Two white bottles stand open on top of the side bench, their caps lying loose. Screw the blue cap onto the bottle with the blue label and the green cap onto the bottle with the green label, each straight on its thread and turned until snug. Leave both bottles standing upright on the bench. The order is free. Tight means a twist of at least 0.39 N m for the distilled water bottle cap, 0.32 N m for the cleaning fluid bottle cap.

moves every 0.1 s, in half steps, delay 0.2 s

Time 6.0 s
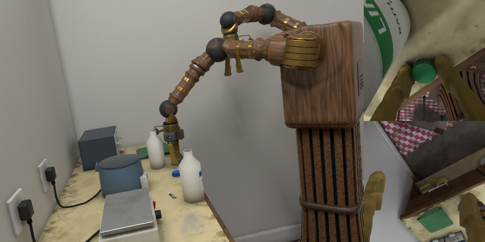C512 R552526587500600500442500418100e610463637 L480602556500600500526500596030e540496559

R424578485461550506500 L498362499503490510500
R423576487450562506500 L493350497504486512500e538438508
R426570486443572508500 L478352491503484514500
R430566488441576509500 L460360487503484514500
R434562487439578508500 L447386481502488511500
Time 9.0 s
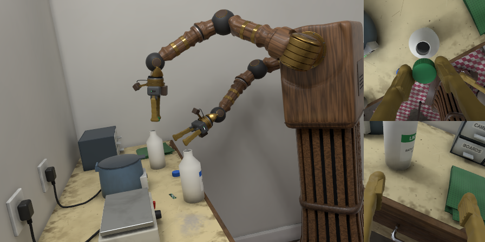C512 R485588581414534462460501592100e591524626 L467556552486599501512500599030e548472556

hold
hold
L496508500502500507500
L489520502503500514500
L484532502
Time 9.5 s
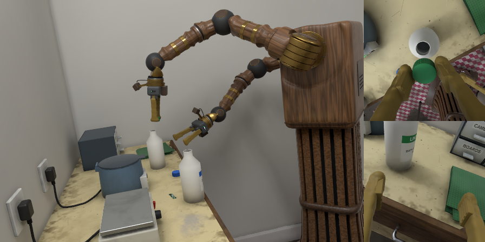C512 R485588581414534462460501592100e591524626 L467556552486599501512500599030e548472556

L485536500
L487532499
L492528499501500503500
L498520499
L500512500
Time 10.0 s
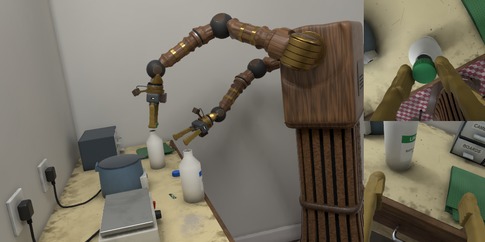C512 R485588581414534462460501592100e591524626 L463563553480598502512500599030e546475556

L498506499
L496504499501500498500
L496502499500500489500
L499502497499500480500
L501502498498500473500
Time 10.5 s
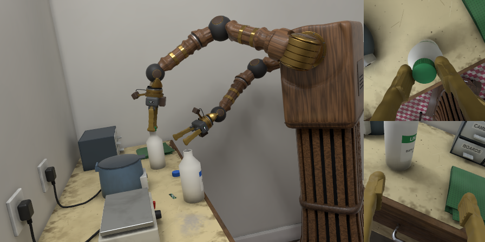C512 R485588581414534462460501592100e591524626 L462566553480598503512500599030e544477556

L506504496496500471500
L508506497498500478500
L510508495500500485500
hold
L508504497
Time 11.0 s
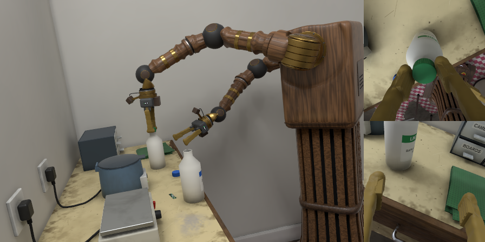C512 R485588581414534462460501592100e591524626 L461567553498600501512500599030e537484552

hold
hold
hold
L504500500
L504504500
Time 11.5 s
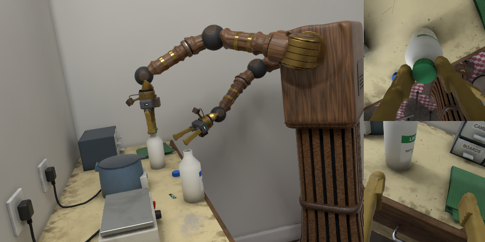C512 R485588581414534462460501592100e591524626 L462568553500600501512499599030e536485551

L504510500500504500500
L505514498500516500500
L505516498500534500500
L504516500502558501500
L504514500500578500500
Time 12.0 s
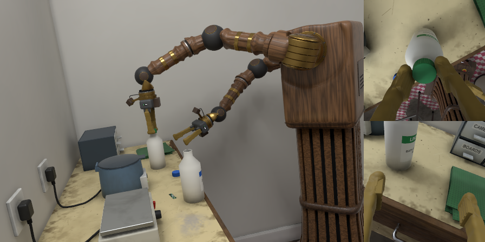C512 R485588581414534462460501592100e591524626 L462568553500600500517500599030e536485551

L504514500500600500500
L505514498502616501500
L505512498502626501500
L505512498502630501500
L505512498500630500500
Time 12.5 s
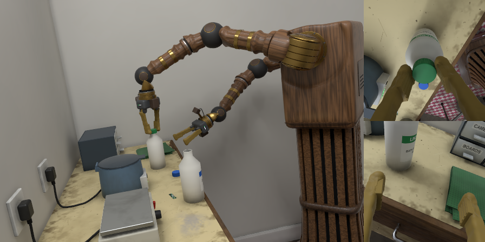C512 R485588581414534462460501592100e591524626 L462568553500600501573500569030e535483548

L505514498502630501500
L505514498502630501500
L505512498502630501500
L505512498500630500500
L505512498500630500500
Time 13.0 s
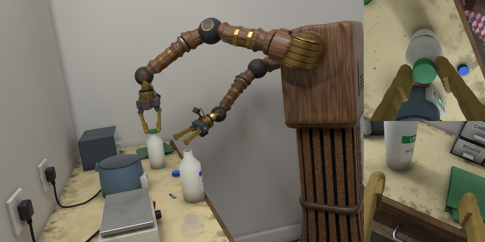C512 R485588581414534462460501592100e591524626 L462568553500600501598500481030e533479543

L505514498502630501500
L505512498502630501500
L505512498502630501500
L505514498502630501500
L505514498502630501500
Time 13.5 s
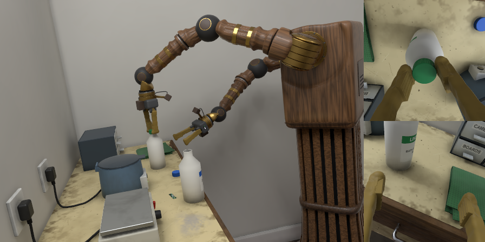C512 R485588581414534462460501592100e591524626 L462568553500600501542500409030e531477537

L505512498502630501500
L505512498502630501500
L505512498502630501500
L505512498502630501500
L505512498500630500500
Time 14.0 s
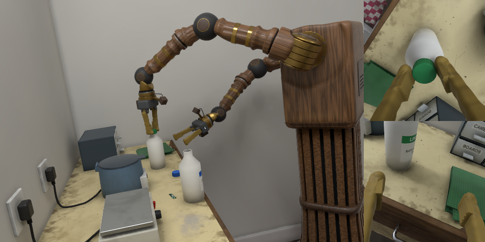C512 R485588581414534462460501592100e591524626 L462568553500600500451500413030e529476531

L505512498500630500500
L505512498500630500500
L505512498501630498500
L505514498500630500500
L505514498500628500500
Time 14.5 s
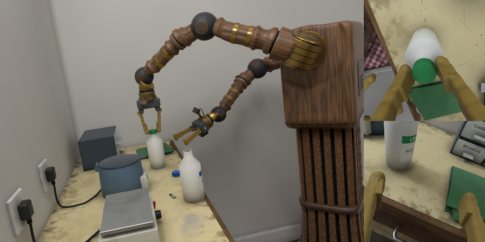C512 R485588581414534462460501592100e591524626 L462569553500600500401500489030e527476525

L506512496500622500500
L505512498500612500500
L505512498500598500500
L505512498500582500500
L505512498500568500500
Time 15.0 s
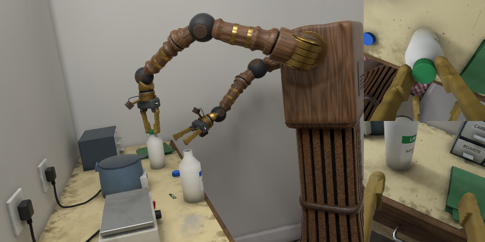C512 R485588581414534462460501592100e591524626 L462569553500600500428500570030e525478519

L505512498500556500500
L506512496500540500500
hold
hold
L505512498
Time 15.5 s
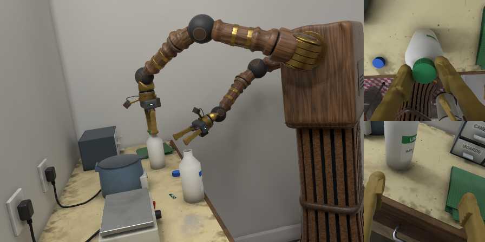C512 R485588581414534462460501592100e591524626 L462569553500600500464500593030e524479516

hold
hold
L505506498
L507498498
L515488512
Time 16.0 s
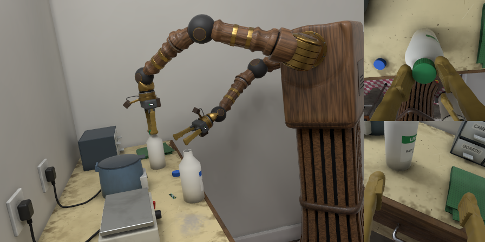C512 R485588581414534462460501592100e591524626 L462569553500600500466500594030e523479516

L528480528
L545478554
L559482575
R508490486 L569490587
R500492485499500502500 L570492590
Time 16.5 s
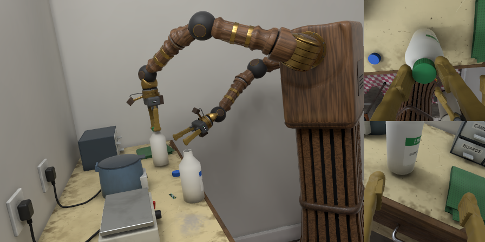C512 R485588581414534462460501592100e591524626 L465567557500600500466500594030e525476518

R491490479 L564494579503500499500
R487490478499498502500 L552494563
R488494480500498500500e506556462 L541496544
R494496487e506546464 L529496531
Re504526478 L519496518
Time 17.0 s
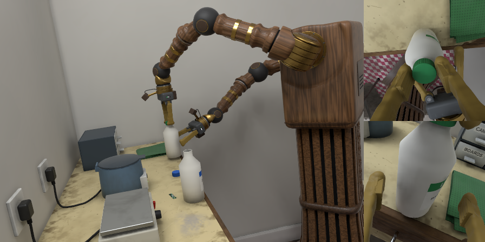C512 R480588578414533461459501591100e590528622 L478566576500600500466500594030e530472528

R519490490500500500500
L506496500
R524488492500500500460
R524488492500500500460
R526488493502500501460
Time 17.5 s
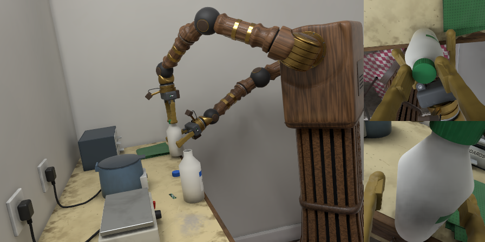C512 R477589578415534461459501591100e591534617 L481566580501600501466500594030e531472531

R526488493502500501460
R527490496500502500460
R527490496500502500490
R526490495499502502490
R526490495501500503490
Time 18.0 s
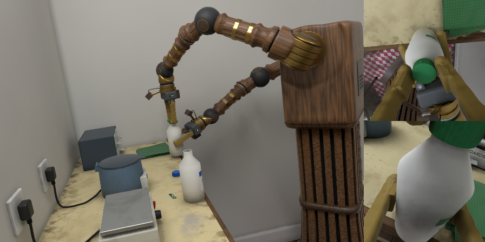C512 R477588578415535461459501591063e591533617 L481566580501600501466499594030e531471530

hold
hold
hold
hold
hold
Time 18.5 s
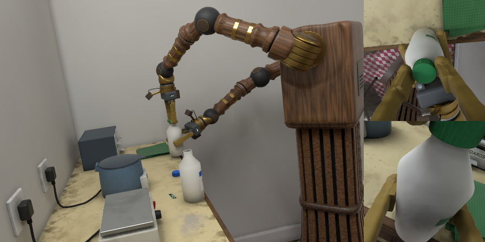C512 R477589578415534461458501591063e591534617 L481566580500600501466499594030e531471530

hold
L504496495497502501500
L504496495497510501500
L504496495499520502500
L503496497500526500500
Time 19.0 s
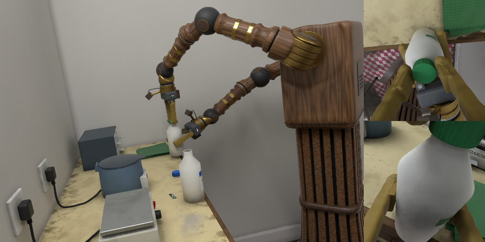C512 R477589578415534461458501591063e591533617 L481566580500600501466499594030e531471530

L504496495500530500500
L504496495498530499500
R530488495500500500500 L506496496499532502500
R530488495 L506494496499532502500
L506494496500530500500
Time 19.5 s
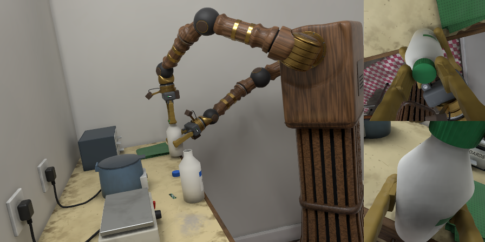C512 R476589578414534461459501591063e591534616 L481566580500600501484499599030e530472529

L506494496498524499500
L506494496498520499500
R528488494499500502500 L506496496500496500500
hold
hold
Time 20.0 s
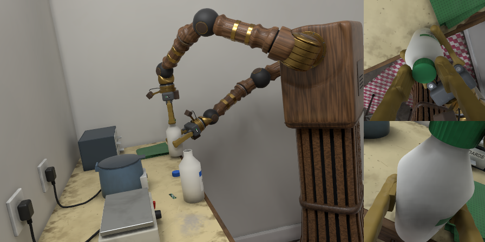C512 R476589578414534462460501591063e591534616 L481566580500600501501499600030e529473528

hold
hold
R523490496501502503537e498496493
hold
hold
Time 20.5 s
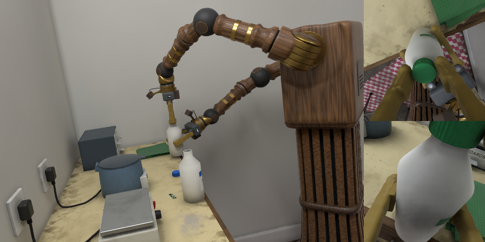C512 R477589578415534461458501591063e591534617 L481566580501600501497499600030e529472528

hold
hold
hold
R529490496500502500500 L503494497
R537490497499502502500 L499494491
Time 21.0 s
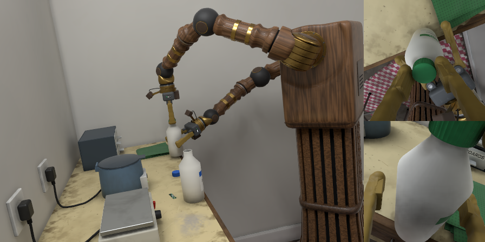C512 R477589578414534461459500591100e591533616 L481566580500600501496499600030e529472528

R546486499499504502500e511506543 L494494483
R554480489e506488545 L489496474
R559480480501504503500e499472536 L482494465499500502500
R567484472502502501500 L479494462
R569490467 L474494456
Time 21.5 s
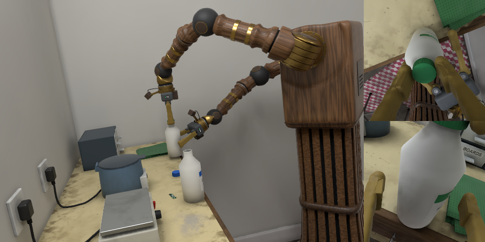C512 R481589578413533463461500592100e591532621 L479566577500600501496499600030e529473527

R576492448500496500500 L466494444
R586494428498492499500 L457494429499500502500
R595496411500486500500 L451492421
R598494403500478500500 L453492423497500501500
R596494402500474500500e501508503 L460494433
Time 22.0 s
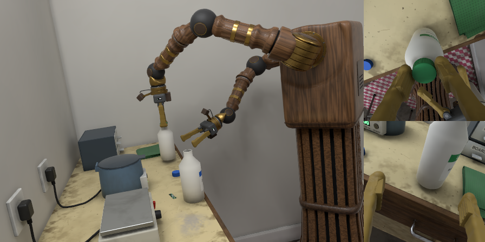C512 R496588571414534463460499592100e590520626 L471566566500600501496499600030e527474521

R590492406498472499500 L467498442
R580492417497476501500 L477504454
R568492430497482501500 L485512466
R550494449 L495514481
R535496466 L499512491
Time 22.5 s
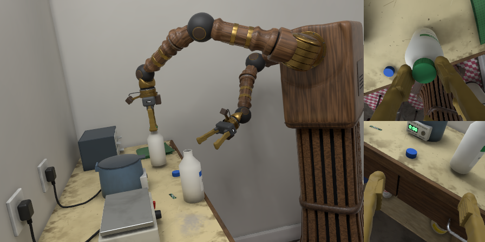C512 R514588553421534449445498584100e589516625 L463566554500600500496500600030e524477514

R518496481
hold
L508496497499500502500
hold
hold
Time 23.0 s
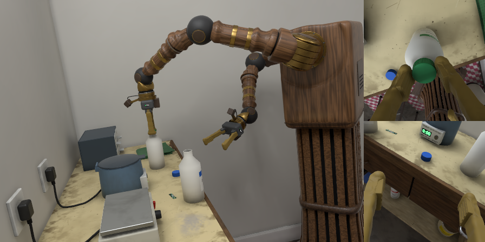C512 R519588548422534447443498582100e589516623 L461569553500600500496500600030e523480514

hold
R503496497 L505498498500500500520
hold
hold
hold
